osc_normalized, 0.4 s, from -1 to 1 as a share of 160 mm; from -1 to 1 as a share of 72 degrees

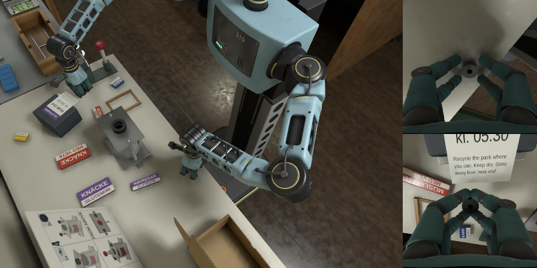R 534 -358 926, 1 0 -100, 27 -96 0, 0, tips 19 -6 131, 19 8 131, -19 8 131, -19 -6 131. L 354 137 869, -1 0 -100, -87 -49 1, 25, tips 19 21 130, 19 -21 130, -19 -22 130, -19 21 131. Base. Camera 611 480 1839, -32 -39 -86, -81 59 3

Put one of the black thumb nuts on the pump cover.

[-0.049, 0.350, 0.304, -0.002, 0.005, 0.380, 1.00, 0.000, 0.000, 0.000, 0.000, 0.000, 0.000, 0.000, 0.000, 0.000, 0.000, 0.000, 0.000, 0.002, 0.005, -0.002, 0.000, -0.006, -0.007, 0.69, 0.000, -0.004, 0.002, 0.000, 0.019, -0.001, 0.000, 0.017, -0.001, 0.000, -0.025, -0.004, 0.000, 0.000, 0.000]
